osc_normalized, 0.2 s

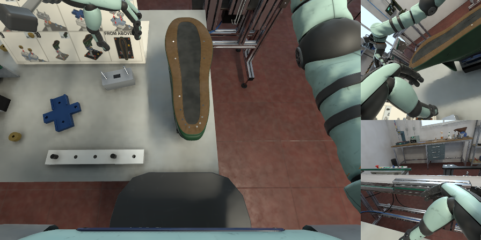R 783 -70 187, 0 77 -64, 99 -8 -9, 81, tips 13 -11 103, 18 89 104, 3 89 105. L 460 119 189, 0 1 -100, -50 86 0, 52, tips 12 -7 104, 17 -72 105, 3 -72 105. Base. Head 0 54. Camera 201 1 435, 34 0 -94, 0 -100 0

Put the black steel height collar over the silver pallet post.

[-0.059, 0.031, -0.057, -0.084, 0.001, 0.084, -0.94, 0.000, 0.057, 0.005, 0.000, -0.057, 0.006, 0.001, -0.031, 0.001, 0.000, 0.000, 0.000, 0.000, 0.000, 0.000, -0.28, 0.000, 0.000, 0.000, 0.000, 0.000, 0.000, 0.000, 0.000, 0.000, 0.000, 0.000, 0.000, 0.000, 0.000]
